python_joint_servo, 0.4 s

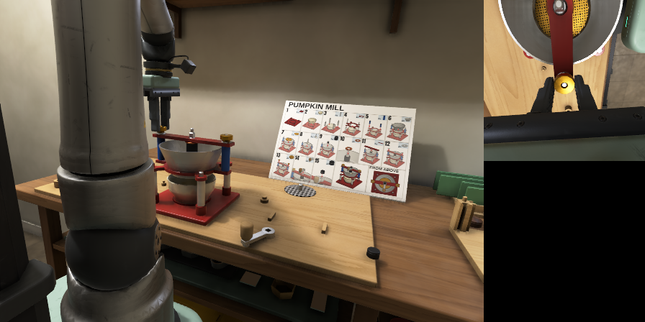R joints -29 -4 0 109 0 75 117, 360 183 1012, 0 1 -100, -100 -5 0, 29. Torso joints 358. Base. Camera -199 -274 1117, 89 37 -26, 39 -92 5
arm.servo_j([-0.509, -0.073, 0.006, 1.898, 0.005, 1.312, 2.038])
arm.gripper.move(0.029)
torso.move(0.358)
base.move(0.000, 0.000, 0.000)

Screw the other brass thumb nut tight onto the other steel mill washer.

arm.gripper.move(0.042)
